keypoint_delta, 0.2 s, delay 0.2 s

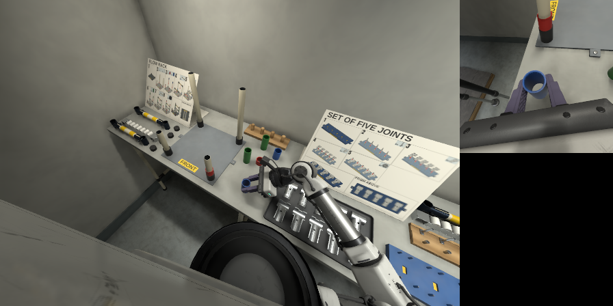R 64 551 291, -75 65 14, 18 1 98, 34. Base. Camera 621, 0 77 64, 100 0 0

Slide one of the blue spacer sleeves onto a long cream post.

R474412520503499549516499524 B500500500
